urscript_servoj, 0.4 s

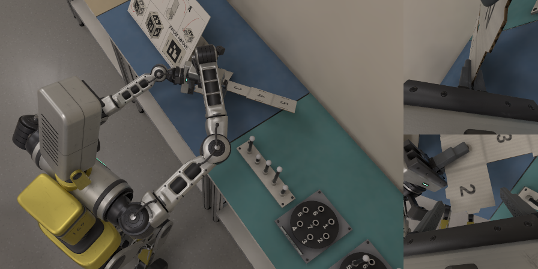R joints 96 13 -75 60 -94 104 28, 552 -77 1014, 4 1 -100, 33 -94 0, 110. L joints 42 3 -26 71 -108 43 -105, 631 -50 935, 53 -83 -17, -55 -19 -81, 1. Torso joints 355. Camera -45 -550 2265, 32 27 -91, 62 -79 -2
servoj([1.6672, 0.2260, -1.3162, 1.0502, -1.6435, 1.8221, 0.4897]) # right
rq_move(0) # right
servoj([0.7336, 0.0599, -0.4509, 1.2386, -1.8766, 0.7480, -1.8362]) # left
rq_move(252) # left
set_torso([0.355])

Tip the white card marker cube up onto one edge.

servoj([1.6435, 0.3566, -1.2420, 1.2461, -1.6009, 1.7694, 0.5607]) # right
servoj([0.7379, 0.0593, -0.4451, 1.2423, -1.8688, 0.7519, -1.8203]) # left
rq_move(255) # left
